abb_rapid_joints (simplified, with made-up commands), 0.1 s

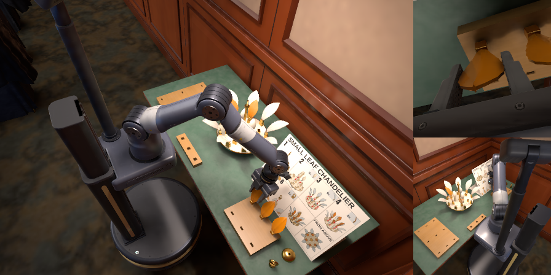R joints 46 61 65 -12 65 -40, 386 -402 68, -27 1 -96, -1 -100 -1, 48. Torso joints 559. Base. Camera -55 -752 1096, 31 55 -78, 88 -48 1
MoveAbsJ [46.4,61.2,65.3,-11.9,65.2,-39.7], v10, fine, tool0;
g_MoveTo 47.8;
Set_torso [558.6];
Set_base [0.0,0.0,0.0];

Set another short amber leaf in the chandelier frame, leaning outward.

MoveAbsJ [46.3,57.7,65.3,-11.6,68.5,-40.3], v200, fine, tool0;
g_MoveTo 29.8;
